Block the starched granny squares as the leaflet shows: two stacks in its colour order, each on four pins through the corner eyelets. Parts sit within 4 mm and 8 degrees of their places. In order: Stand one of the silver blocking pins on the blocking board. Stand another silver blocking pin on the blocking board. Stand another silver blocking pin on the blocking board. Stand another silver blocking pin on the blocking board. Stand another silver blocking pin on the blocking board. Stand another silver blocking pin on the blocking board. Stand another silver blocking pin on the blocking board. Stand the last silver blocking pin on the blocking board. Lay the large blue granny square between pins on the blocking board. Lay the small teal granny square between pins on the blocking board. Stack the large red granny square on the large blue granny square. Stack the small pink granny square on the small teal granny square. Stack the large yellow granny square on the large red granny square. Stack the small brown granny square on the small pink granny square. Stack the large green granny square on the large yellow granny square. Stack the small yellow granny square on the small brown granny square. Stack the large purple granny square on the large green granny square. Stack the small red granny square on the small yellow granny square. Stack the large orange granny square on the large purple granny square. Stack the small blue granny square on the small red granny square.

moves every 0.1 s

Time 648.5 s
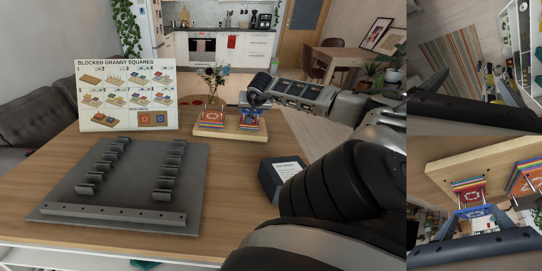C534 R551591423512571569401500517075e587547327 L403558200500600500560500580110e414532135 E447534

R500508500e500503499
R500509500
R500511500
R500513500
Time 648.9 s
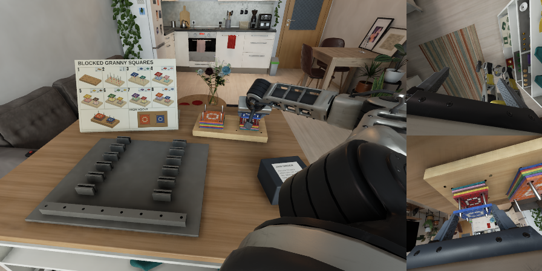C534 R551595423512571569401500517075e587548327 L403559200500600500560500580110e414532135 E447534

R500513500
R500513500
R500510500
R500506500
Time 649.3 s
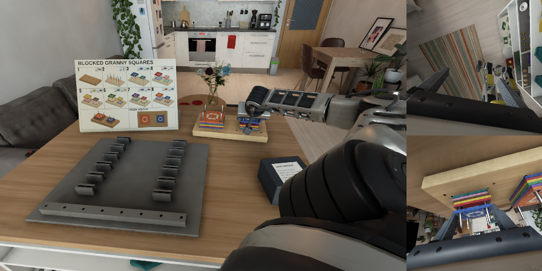C534 R551600423512571569401500517075e586547328 L403559200500600500560500580110e414532135 E447534

R500503500
Re499497502
hold
hold
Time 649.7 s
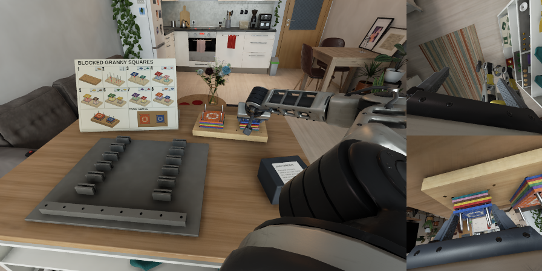C534 R551601423512571569401500517075e586546328 L403558200500600500560500580110e414532135 E447534

R500499500500500500515
hold
hold
hold
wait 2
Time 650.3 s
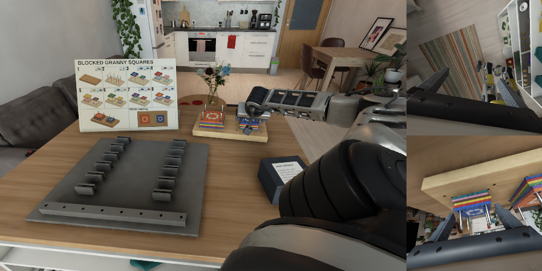C534 R551600423512571569401500516090e586546328 L403558200500600500560500580110e414532135 E447534

R500494499
R499485498
R499472497
R499461497
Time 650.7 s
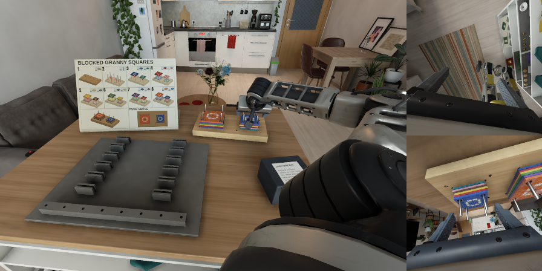C534 R550591422512571569401500517090e587546327 L403558200500600500560500580110e414532135 E447534

R499454495
R499452493
R498457485e502504497
R497465479
